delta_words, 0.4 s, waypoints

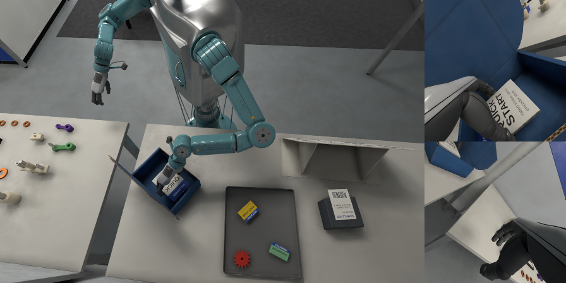R -552 834 659, -25 97 4, -32 -5 -95, 52, tips 15 13 124, 22 80 125, 4 80 126. L -220 910 264, -1 100 -2, 64 2 77, 90, tips 15 5 124, 21 -99 126, 5 -100 125. Base. Camera 1791, -4 90 44, 100 5 0

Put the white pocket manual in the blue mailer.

R right 0 close 1t500501500i500500500m500499500 L left 1 down 44 away 1 tipaway 0 close 14t500494501i500504501m500502500 B500500500
